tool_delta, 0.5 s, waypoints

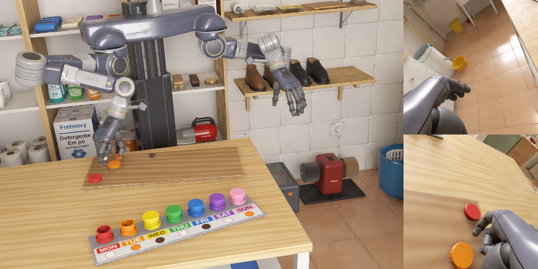R -338 657 1333, 0 100 0, -57 0 -82, 41, tips 15 8 116, 15 85 117, 6 43 74, -10 40 66, -22 39 59. L 253 579 1498, 0 100 0, -47 0 89, 96, tips 15 12 123, 21 -106 124, 4 -106 125, -13 -107 122, -28 -104 102. Base. Camera 691, -3 40 91, 100 7 0

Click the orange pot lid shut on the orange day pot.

R500500502499499501500t500500500m500500500r500500500l500500500 L500500500 B500500500
